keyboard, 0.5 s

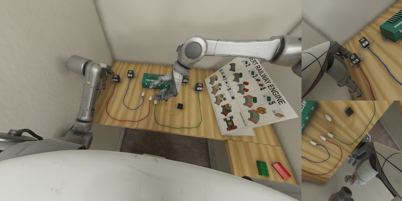R 17 422 309, -87 48 -6, 48 82 -31, 37, tips 14 23 134, 25 77 135, 6 77 135, -11 43 72. L -263 541 486, 0 100 0, -17 0 -99, 104, tips 9 10 133, 25 -112 135, 6 -113 135, -11 -113 131. Camera 662, 0 85 53, 100 0 0

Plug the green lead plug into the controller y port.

R> a21 f63 w21 k40 e54 l11
